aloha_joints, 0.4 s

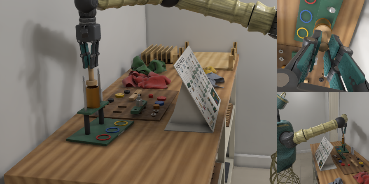R joints 109 30 74 71 -73 -90 -16, 911 -177 280, 0 0 -100, 82 -57 0, 16. Torso joints 675. Base. Camera 1098 1525 643, -20 -94 -27, -97 22 -4
[1.898, 0.523, 1.297, 1.244, -1.272, -1.569, -0.284, 0.14, 0.675, 0.000, 0.000, 0.000]

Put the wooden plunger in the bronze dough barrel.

[1.894, 0.528, 1.287, 1.258, -1.281, -1.550, -0.278, 0.08, 0.675, 0.000, 0.000, 0.000]
